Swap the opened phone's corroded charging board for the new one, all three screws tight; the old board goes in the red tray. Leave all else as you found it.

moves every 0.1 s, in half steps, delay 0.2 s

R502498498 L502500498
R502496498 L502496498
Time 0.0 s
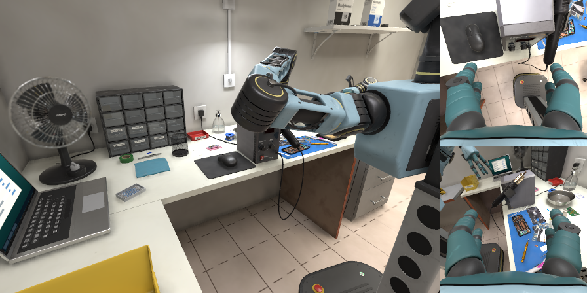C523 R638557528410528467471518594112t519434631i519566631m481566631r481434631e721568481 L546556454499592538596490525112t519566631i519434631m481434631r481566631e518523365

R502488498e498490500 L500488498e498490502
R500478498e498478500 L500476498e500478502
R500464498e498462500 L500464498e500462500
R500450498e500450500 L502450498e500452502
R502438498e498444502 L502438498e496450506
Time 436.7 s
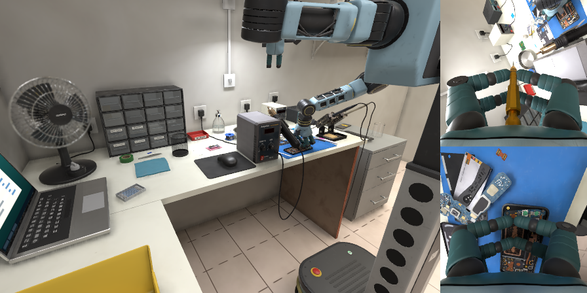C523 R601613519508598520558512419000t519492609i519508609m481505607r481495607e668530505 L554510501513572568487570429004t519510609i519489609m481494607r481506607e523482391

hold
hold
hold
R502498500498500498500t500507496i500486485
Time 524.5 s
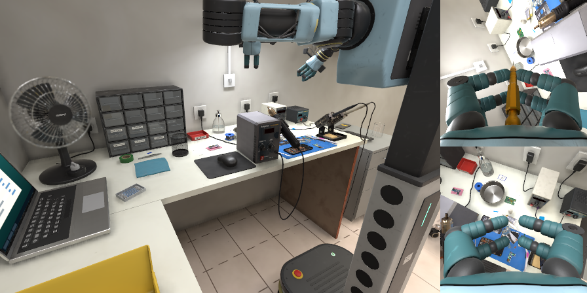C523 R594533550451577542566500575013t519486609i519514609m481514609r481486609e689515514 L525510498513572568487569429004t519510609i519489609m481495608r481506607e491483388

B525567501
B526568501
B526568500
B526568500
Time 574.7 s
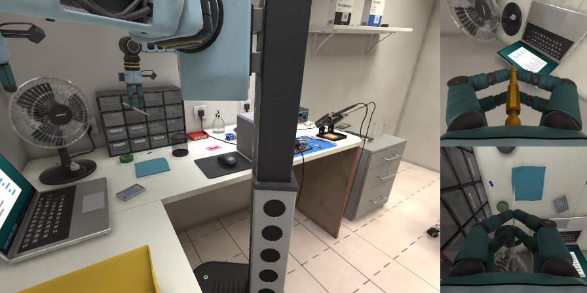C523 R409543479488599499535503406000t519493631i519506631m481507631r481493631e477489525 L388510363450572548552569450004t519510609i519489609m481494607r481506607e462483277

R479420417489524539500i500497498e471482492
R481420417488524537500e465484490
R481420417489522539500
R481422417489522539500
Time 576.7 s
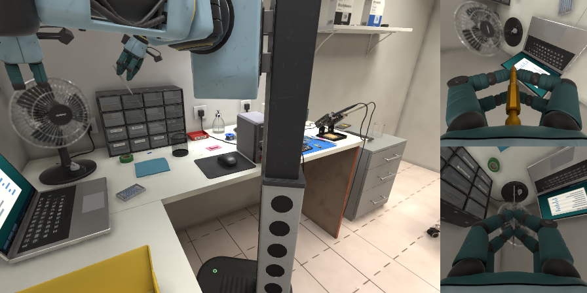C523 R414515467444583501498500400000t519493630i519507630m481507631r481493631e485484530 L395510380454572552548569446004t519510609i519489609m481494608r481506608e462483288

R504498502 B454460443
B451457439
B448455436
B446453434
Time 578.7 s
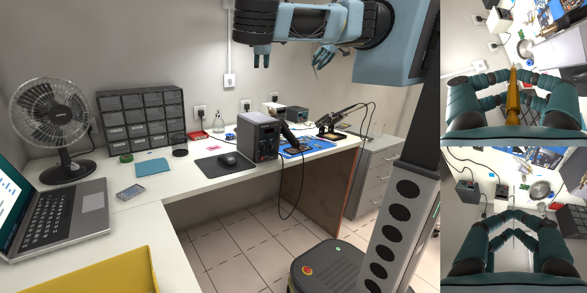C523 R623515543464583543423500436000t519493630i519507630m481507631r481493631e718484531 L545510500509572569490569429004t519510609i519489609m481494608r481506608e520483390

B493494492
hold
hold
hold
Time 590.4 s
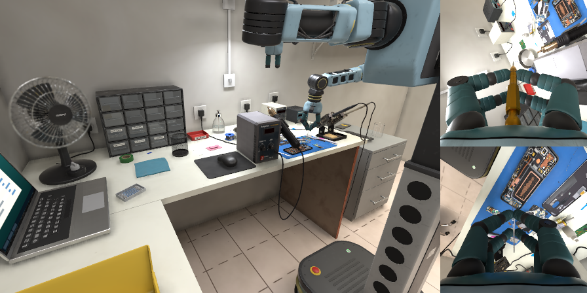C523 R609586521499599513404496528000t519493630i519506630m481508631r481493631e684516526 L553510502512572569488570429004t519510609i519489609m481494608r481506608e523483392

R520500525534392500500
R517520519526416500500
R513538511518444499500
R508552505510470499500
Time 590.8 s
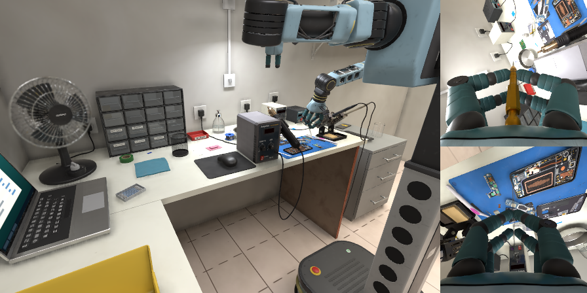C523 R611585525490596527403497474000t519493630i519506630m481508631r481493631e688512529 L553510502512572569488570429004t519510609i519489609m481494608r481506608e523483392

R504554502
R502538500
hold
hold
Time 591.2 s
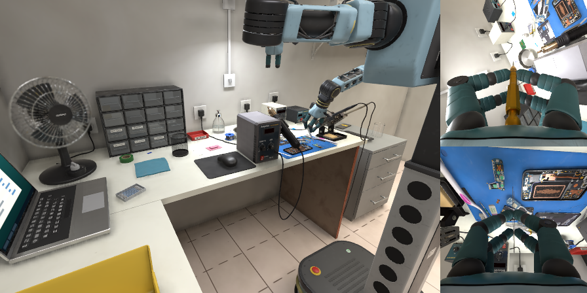C523 R612593527483593531413501450000t519493630i519506630m481508631r481493631e691513528 L553510502512572568488569429004t519510609i519489609m481494608r481506608e523483392

hold
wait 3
Rt500501500i500498499m500497499
Rr500503499
Ri500499499m500498499
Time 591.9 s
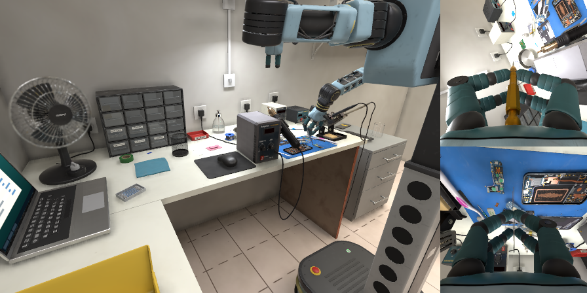C523 R612594527482593531413500450000t519493630i519506630m481508631r481493631e691514528 L553510502512572568488569429004t519510609i519489609m481494608r481506608e523483392

hold
Rt500501500r500503499
hold
hold
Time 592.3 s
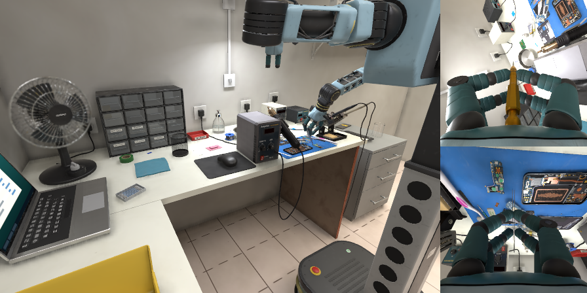C523 R612594527482593531413500450000t519493631i519507630m481509631r481492631e691514528 L553510502512572568488569429004t519510609i519489609m481494608r481506608e523483392

Ri500499500
hold
Rr500503499
hold
hold
Rt500500499r500502499
Rm500498500
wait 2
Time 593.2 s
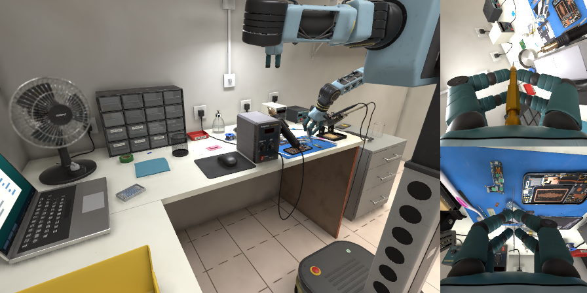C523 R612594527482593531413500450000t519493631i519507631m481509631r481492631e691514528 L553510502512572568488569429004t519510609i519489609m481494608r481506608e523483392

Ri500499500m500498499
hold
Rt500500501
hold
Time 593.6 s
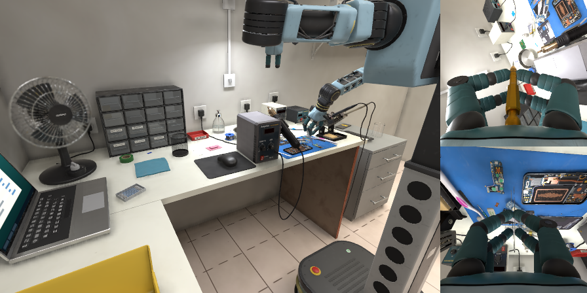C523 R612594527482593531413500450000t519492630i519507631m481509631r481492631e691514528 L553510502512572568488569429004t519510609i519489609m481494608r481506608e523483392

hold
hold
Rt500501499
hold
hold
hold
hold
Ri500499499m500497499r500503499
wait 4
R502508500
R502516500
R502520498
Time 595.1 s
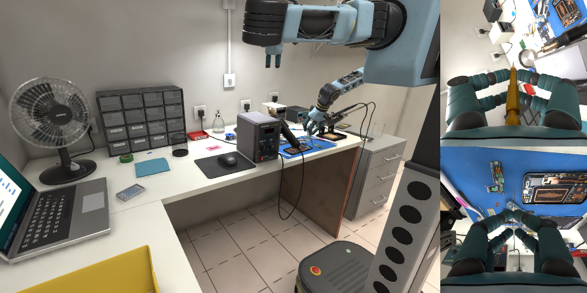C523 R612595527482593531413500450000t519492630i519507630m481509631r481492631e691514528 L553510502512572568488569429004t519510609i519489609m481494608r481506608e523483392

R502518498
R502514500
R500510504
R498508506
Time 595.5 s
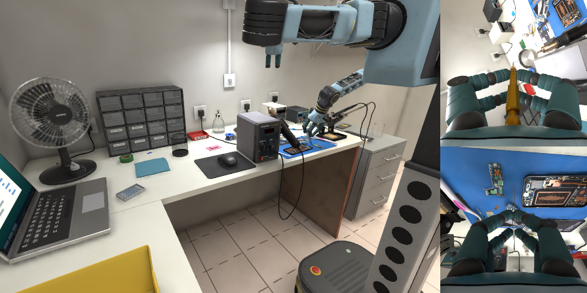C523 R612598527483593531413501450000t519492630i519507630m481509631r481492631e690515527 L553510502512572568488569429004t519510609i519489609m481494608r481506608e523483392

R496506506
R498504506
hold
hold
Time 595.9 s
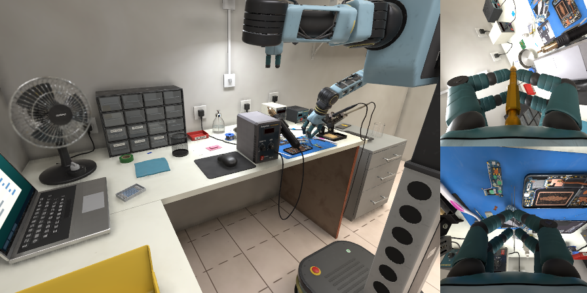C523 R612599528483593531413500450000t519492630i519507630m481509631r481492631e689516527 L553510502512572568488569429004t519510609i519489609m481494608r481506608e523483392

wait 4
R504498496
R506496496
R506490494
R506486496
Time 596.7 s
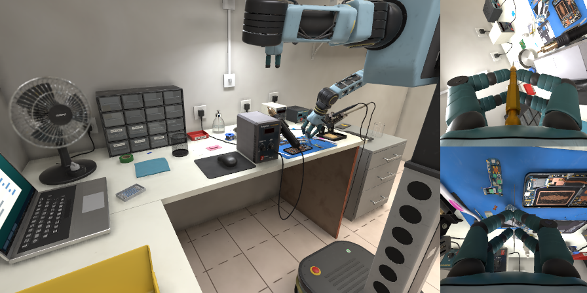C523 R612599528482593531413500450000t519492630i519507630m481509631r481492631e689516527 L553510502512572568488569429004t519510609i519489609m481494608r481506608e523483392

R504488496
R502492498
hold
hold
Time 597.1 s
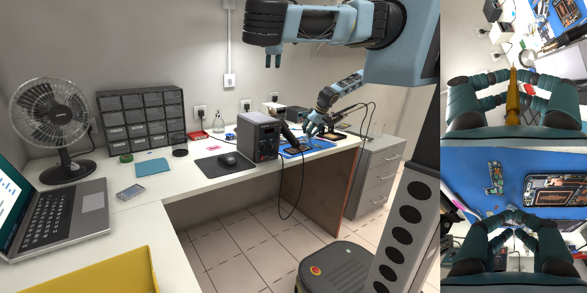C523 R612598527482593531413500450000t519492630i519507630m481509631r481492631e690515527 L553510502512572568488570429004t519510609i519489609m481494608r481506608e523483392

hold
Li501508494
R502498498
R502496498
hold
R502498502
R500502504
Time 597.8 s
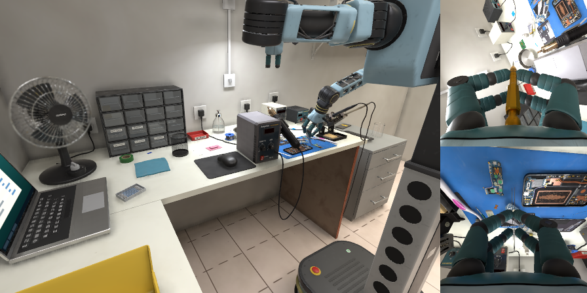C523 R612597527482593531413500450000t519492630i519507630m481509631r481492631e690515527 L553510502512572568488569429004t519510609i519489609m481494608r481506608e523483392

R500504506 Li501508494
R498506506 Li501508494
Li501508494
Li501508494
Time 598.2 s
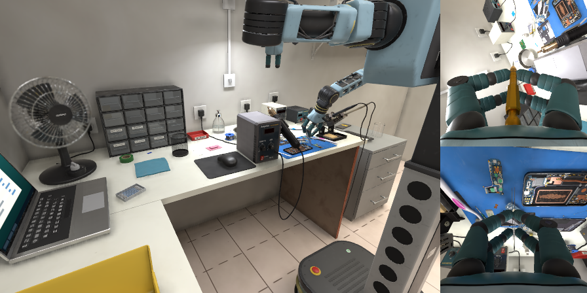C523 R612597528483593531413500450000t519492630i519507630m481509631r481492631e690515527 L553510502512572568488569429004t519510609i519489609m481494608r481506608e523483392

Li501508494
Li501508494
Li501508494
Li501508494
Li501508494
Li501508494
Li501508494
Li501508494
Li501508494
Li501508494
Li501508494
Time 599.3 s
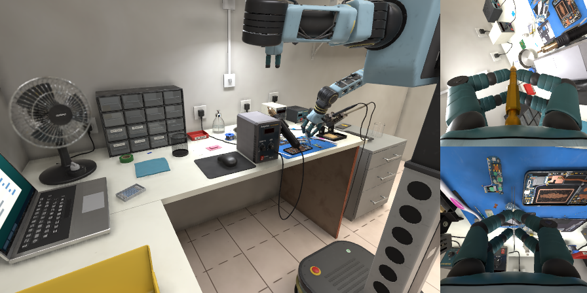C523 R612598528482593531413500450000t519492630i519507630m481509631r481492631e689515527 L553510502512572568488569429004t519510609i519489609m481494608r481506608e523483392

Li501508494
Li501508494
R500500502 Li501508494
R500502502 Li501508494
R500502502e494494502 Li501508494
Li501508494
Li501508494
Li501508494
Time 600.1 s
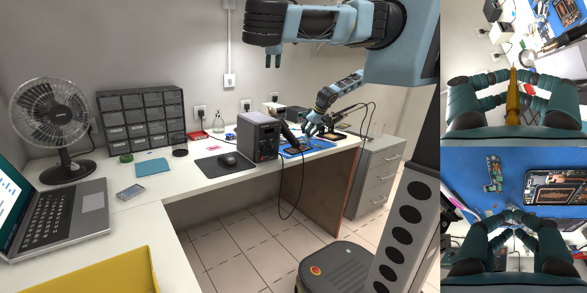C523 R611598529482593531413500450000t519492630i519507630m481509631r481492631e689515527 L553510502512572568488569429004t519510609i519489609m481494608r481506608e523483392

Li501508494
Li501508494
Li501508494
Li501508494
Li501508494
Li501508494
Li501508494
Li501508494
Li501508494
Li501508494
Li501508494
R504498498 Li501508494
R504494496 Li501508494
R506490494 Li501508494
R504486496 Li501508494
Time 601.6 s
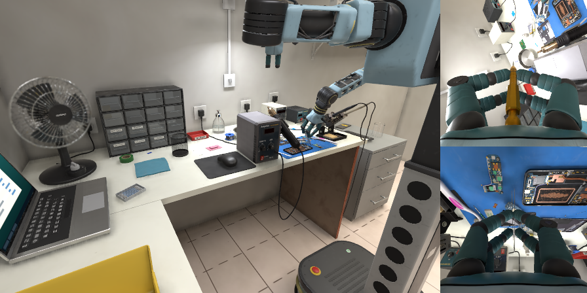C523 R611598528482593531413500450000t519492630i519507630m481509631r481492631e689515527 L553510502512572568488569429004t519510609i519489609m481494608r481506608e523483392

R504488498 Li501508494
Li501508494
Lt500495497i501508493
Li501508493
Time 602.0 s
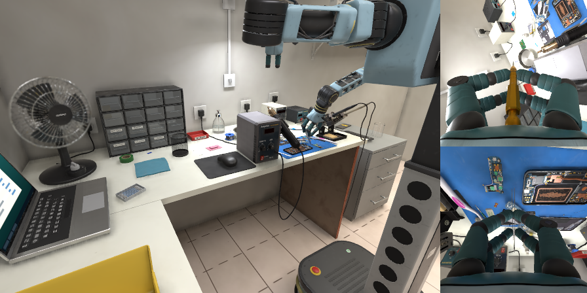C523 R612597528482593531413500450000t519492630i519507630m481509631r481492631e689514527 L553510502512572568488570429004t519510609i519489609m481494608r481506608e523483392

R502498498 Li501508494
Li501508494
R502494500 Li501508494
R504488502
R509484511
R516488529
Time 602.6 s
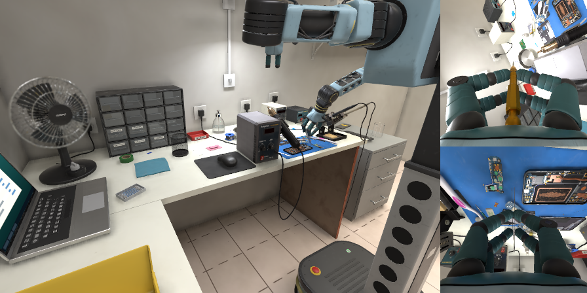C523 R612596528482593531413500450000t519492630i519507630m481509631r481492631e690514528 L553510502512572568488569429004t519510609i519489609m481494608r481506608e523483392

R518496537
R516504535
R512506523
hold
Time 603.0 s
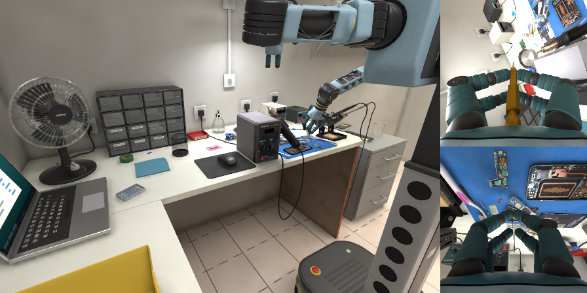C523 R613594531482593531413500450000t519492630i519507630m481509631r481492631e692512528 L553510502512572569488570429004t519510609i519489609m481494608r481506608e523483392

R504502502
hold
hold
hold
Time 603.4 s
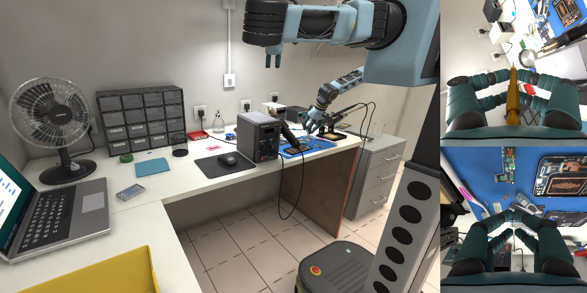C523 R614595534482593531413500450000t519492630i519507630m481509631r481492631e693512528 L553510502512572568488569429004t519510609i519489609m481494608r481506608e523483392

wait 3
R504502496
R506506494
R507508491
R506508494
R504506498
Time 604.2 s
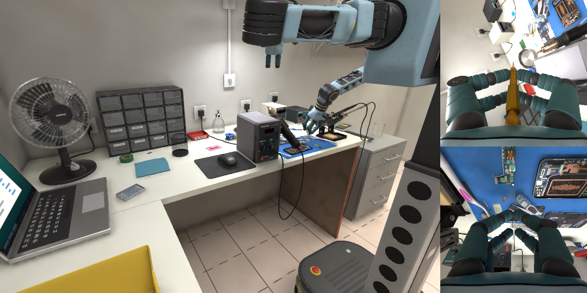C523 R615596533483593531413500450000t519492630i519507630m481509631r481492631e693513528 L553510502512572568488569429004t519510609i519489609m481494608r481506608e523483392

R502504500
hold
hold
hold
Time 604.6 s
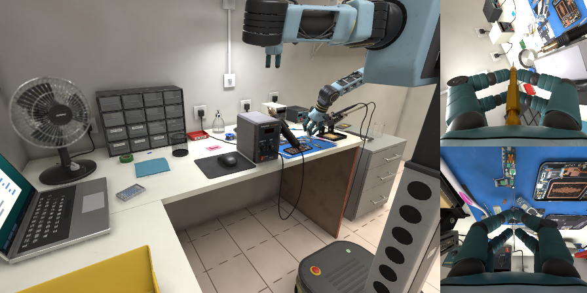C523 R615597533482593531413500450000t519492630i519507630m481509631r481492631e693513528 L553510502512572568488569429004t519510609i519489609m481494608r481506608e523483392

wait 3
Rt500501500i500498500m500497499r500504499
Lt500495496i501508494
Li501508494
Ri500498499 Li501508494
Li501508494
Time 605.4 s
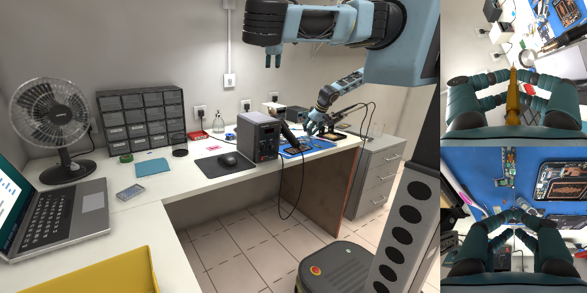C523 R615597533482593531413500450000t519492631i519506631m481509631r481492631e693513528 L553510502512572568488569429004t519510609i519489609m481494608r481506608e523483392

Li501508494
Rr500503498 Li501508494
Li501508494
Li501508494
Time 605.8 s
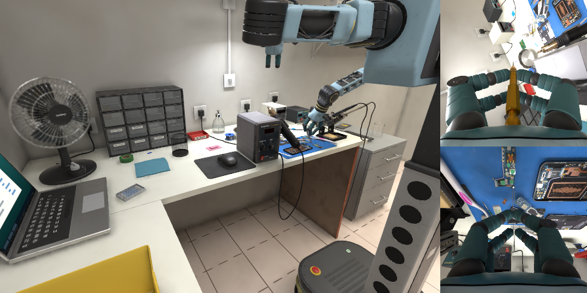C523 R615597533482593531413500450000t519492631i519506630m481509631r481492631e693513528 L553510502512572568488569429004t519510609i519489609m481494608r481506608e523483392

Li501508494
Li501508494
Li501508494
R502498498 Li501508494
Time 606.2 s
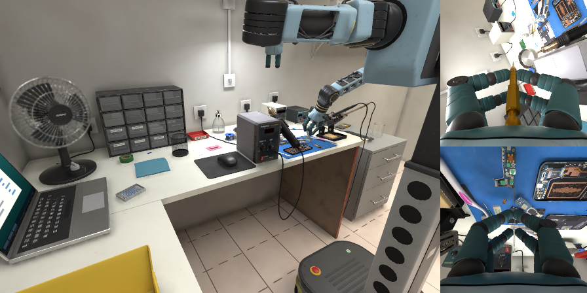C523 R615597533482593531413500450000t519492631i519506630m481509631r481492631e693513528 L553510502512572568488569429004t519510609i519489609m481494608r481506608e523483392

Li501508494
Li501508494
R502500500 Li501508494
Li501508494
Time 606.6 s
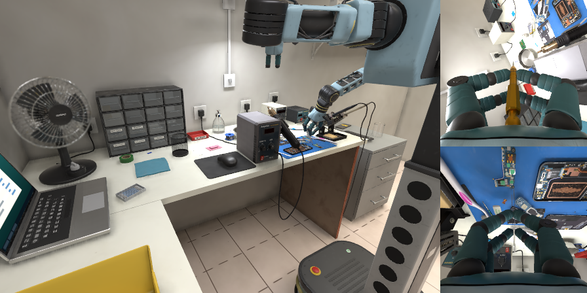C523 R615597533482593531413500450000t519492631i519506630m481509631r481492631e693513528 L553510502512572568488569429004t519510609i519489609m481494608r481506608e523483392

Li501508494
Li501508494
Li501508494
Li501508494
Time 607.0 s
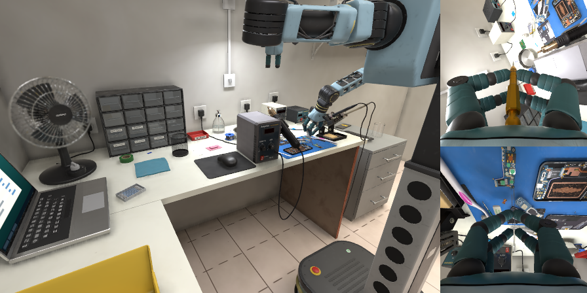C523 R615597533482593531413500450000t519492631i519506630m481509631r481492631e693513528 L553510502512572568488569429004t519510609i519489609m481494608r481506608e523483392

Li501508494
Rt500502499i500498499m500496498r500504498 Li501508494
Li501508494
Li501508494
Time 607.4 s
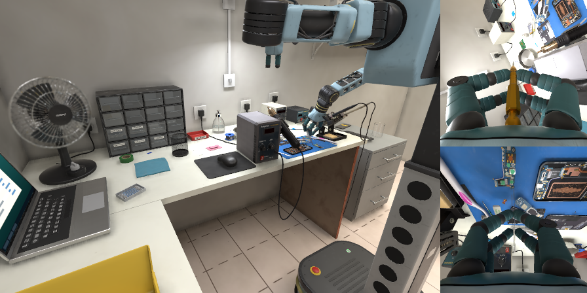C523 R615597533482593531413500450000t519492631i519506630m481509631r481492631e693513528 L553510502512572568488569429004t519510609i519489609m481494608r481506608e523483392

Ri500497499r500504499 Li501508494
Rm500496499 Li501508494
Li501508494
Li501508494
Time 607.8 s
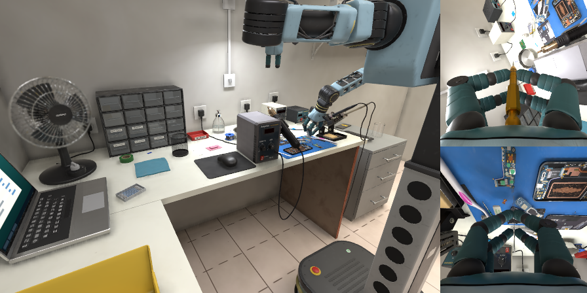C523 R615597533482593531413500450000t519493630i519506630m481509631r481492631e693513528 L553510502512572568488569429004t519510609i519489609m481494608r481506608e523483392

Li501508494
Li501508494
Li501508494
Li501508494
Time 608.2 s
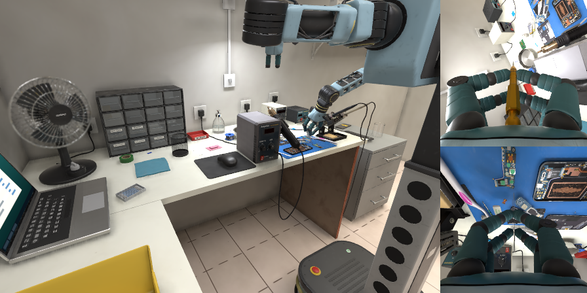C523 R615597533482593531413500450000t519493630i519506630m481508631r481492631e693513528 L553510502512572568488569429004t519510609i519489609m481494608r481506608e523483392

Rr500505498 Li501508494
Li501508494
Li501508494
Li501508494
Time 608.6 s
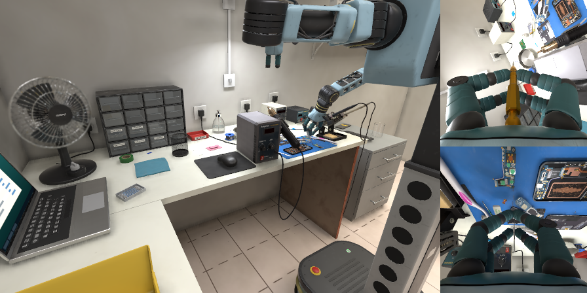C523 R615597533482593531413500450000t519493630i519506630m481508631r481493631e693513528 L553510502512572568488569429004t519510609i519489609m481494608r481506608e523483392

Li501508494
Li501508494
Li501508494
Li501508494
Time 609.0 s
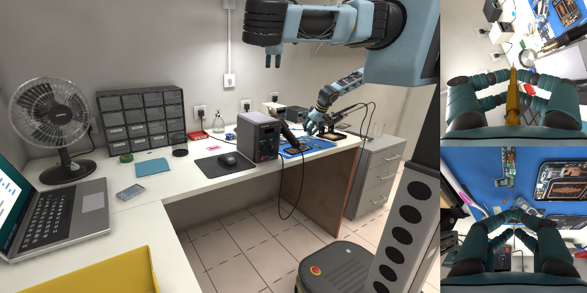C523 R615597533482593531413500450000t519493630i519506630m481509631r481493631e693513528 L553510502512572568488569429004t519510609i519489609m481494608r481506608e523483392

Li501508494
Li501508494
Li501508494
R502498498 Li501508494
